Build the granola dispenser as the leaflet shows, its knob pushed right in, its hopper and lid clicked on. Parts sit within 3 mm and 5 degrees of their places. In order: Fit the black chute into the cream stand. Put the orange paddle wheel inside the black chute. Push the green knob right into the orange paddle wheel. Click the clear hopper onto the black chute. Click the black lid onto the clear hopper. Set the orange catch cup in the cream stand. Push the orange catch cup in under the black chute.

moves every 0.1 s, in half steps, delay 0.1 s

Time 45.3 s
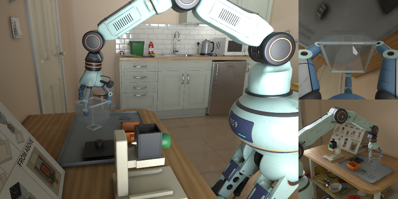C515 R442563448488599508411493456105t500434647i554531646m454526646e527462447

Rt500527499i469482497m528484494
R500500500t500533497i460476492m537479488
hold
Ri462476492
hold
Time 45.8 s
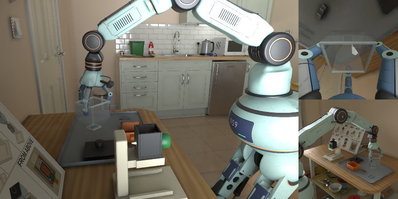C515 R442563448488599508411493456098t500439646i551532646m457525646e527462447

Ri462475492
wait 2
R502474498
R505450492500498500500
R520438469500490500500
R536434444500482500500
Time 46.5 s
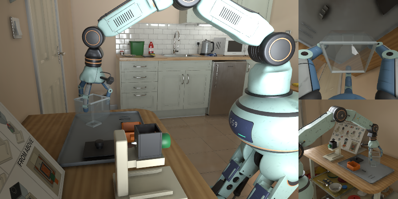C515 R442558448488599507411493455098t500439646i551531646m457525646e529459447

R547442425500476500500
R552454417500474500500
R552460417500474500500
R554460414500472498500
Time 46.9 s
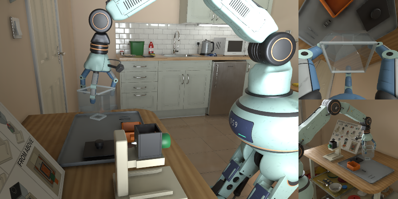C515 R452546433487599506419492441098t500439646i551531646m457525646e538446441

R554460416500472498500
R554460416498472498500
R552460415498474500500
R552460415500474500500
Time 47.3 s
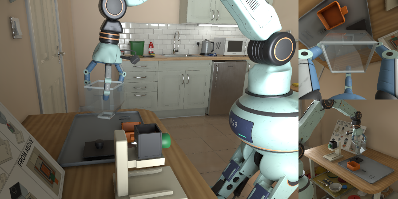C515 R464537414486599503434493425098t500439646i551531646m457525646e548437435

R554458414500472498500
R554460416498472498500i463475492m536480489
R552460415498472500500
R554460414500472500500
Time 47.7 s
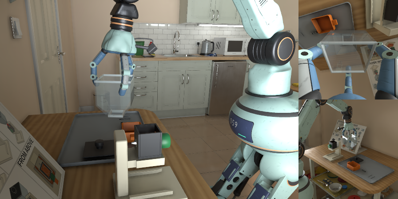C515 R475528395486599500450493414098t500439646i551531646m457526646e557432430

R554466416500476498500
R554472412498480498500
R554482414498486500500
R554488414498490500500
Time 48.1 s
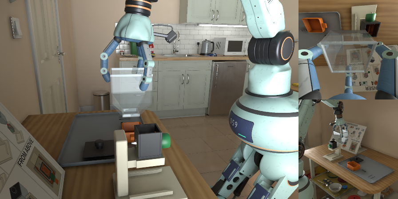C515 R487521376486599497467493406098t500439646i552531646m458526646e563429425

R543496429
R532500446500498498500
R516502475
R505500492
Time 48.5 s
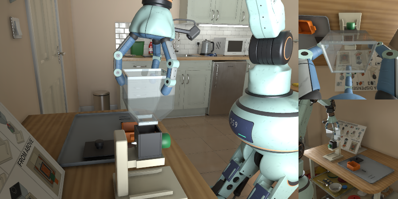C515 R497520361487599497472493404098t500439646i552531646m458526646e566429419

hold
hold
hold
R498502500498502500500
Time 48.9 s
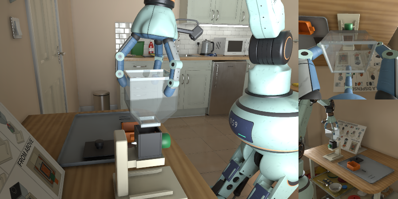C515 R498520360487599496472493404098t500439646i552531646m458526646e566430419

R496504500496502498500
R496508500
R498510500
R500512500
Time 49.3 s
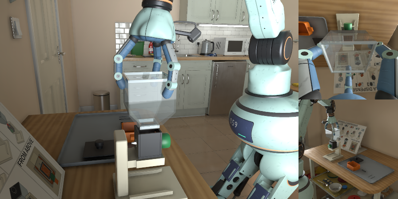C515 R497521360488599495471491405098t500439646i552531646m458526646e565430419

R500514500
R500514500
R500514500
hold
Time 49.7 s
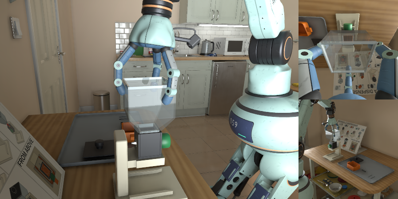C515 R497524359488599495471491405098t500439646i552531646m458526646e564431418

hold
R500504500
hold
R500506500
R500514500
R498522500
R498528500
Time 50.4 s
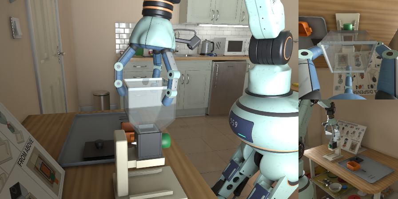C515 R497525359488599495471491405098t500439646i552531646m458526646e564431418

R496536500i462477492m533479489
R496538500
R498538500
R498538500
